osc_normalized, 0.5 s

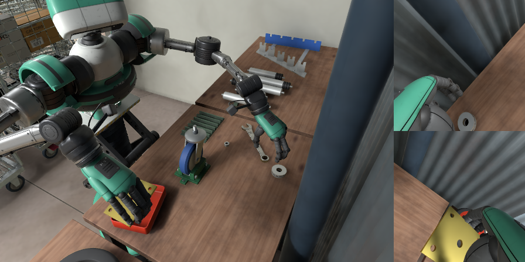R 504 -376 256, 0 0 -100, 100 0 0, 69, tips 15 4 125, 21 91 125, 4 86 126, -13 93 122, -28 88 110. L 683 50 123, -1 0 -100, -96 26 1, 72, tips 15 -3 125, 24 -90 126, 6 -90 126, -10 -40 66, -21 -39 59. Base. Camera 852 -610 772, -42 64 -64, 86 51 -6

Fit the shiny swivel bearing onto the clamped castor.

[0.000, 0.000, 0.000, 0.000, 0.000, 0.000, -0.12, 0.000, 0.000, 0.000, 0.000, 0.000, 0.000, 0.000, 0.000, 0.000, 0.000, 0.000, 0.000, 0.000, 0.000, 0.000, 0.220, 0.225, -0.381, 0.000, 0.000, 0.000, -0.50, 0.000, 0.000, 0.000, 0.000, 0.000, 0.000, 0.000, 0.000, 0.000, 0.000, 0.000, 0.000, 0.000, 0.000, 0.000, 0.000, 0.000, 0.000]
